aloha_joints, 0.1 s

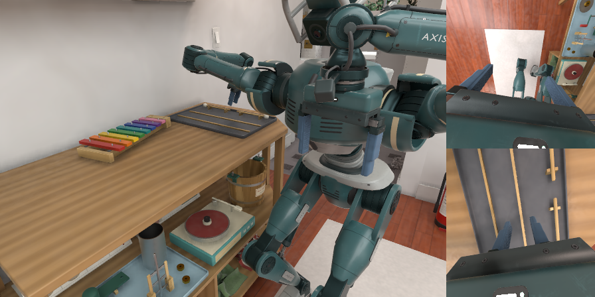R joints 128 63 59 112 95 86 -105, -132 -609 103, 10 -32 -94, -97 -26 -1, 39. L joints 135 50 -105 112 124 -98 61, 364 202 250, 0 0 -100, 0 -100 0, 110. Torso joints 262. Base. Camera 802 433 476, -58 -71 -41, -76 65 -4
[2.356, 0.867, -1.838, 1.957, 2.160, -1.707, 1.064, 1.00, 2.230, 1.095, 1.032, 1.950, 1.658, 1.502, -1.829, 0.35, 0.262, 0.000, 0.000, 0.000]

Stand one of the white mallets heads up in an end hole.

[2.357, 0.867, -1.838, 1.958, 2.160, -1.707, 1.064, 1.00, 2.272, 1.266, 0.919, 1.920, 1.695, 1.603, -1.917, 0.35, 0.262, 0.000, 0.000, 0.000]
